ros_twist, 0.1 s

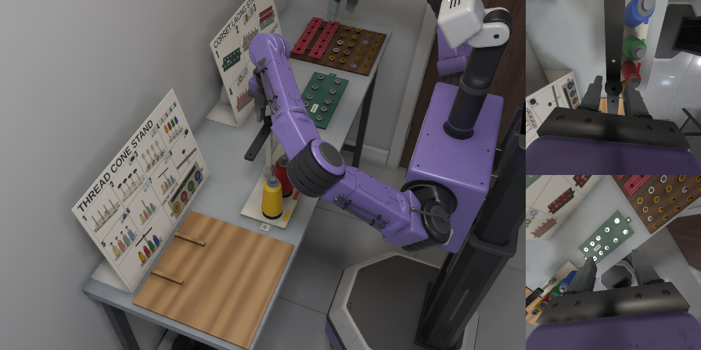R 445 -360 311, 15 -9 -99, -49 -87 0, 64. L 497 63 225, 0 1 -100, -99 17 1, 40. Base. Camera 123 988 1131, 26 -61 -75, -92 -39 0

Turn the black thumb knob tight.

right_twist: {linear: {x: 0.000, y: 0.000, z: 0.000}, angular: {x: 0.00, y: 0.00, z: 0.00}}
right_gripper: {position: 0.064}
left_twist: {linear: {x: 0.001, y: -0.003, z: 0.098}, angular: {x: -0.08, y: -0.03, z: 0.00}}
left_gripper: {position: 0.043}
cmd_vel: {linear: {x: 0.000, y: 0.000}, angular: {z: 0.00}}
